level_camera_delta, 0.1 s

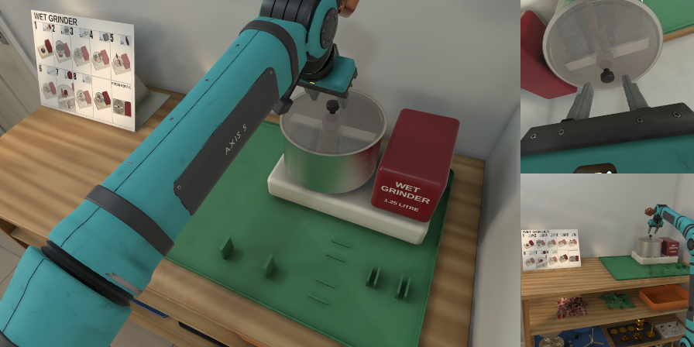R 87 404 533, 27 86 42, -84 0 54, 48. Base. Camera 667, -8 75 66, 99 10 0

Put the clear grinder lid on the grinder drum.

R486455478
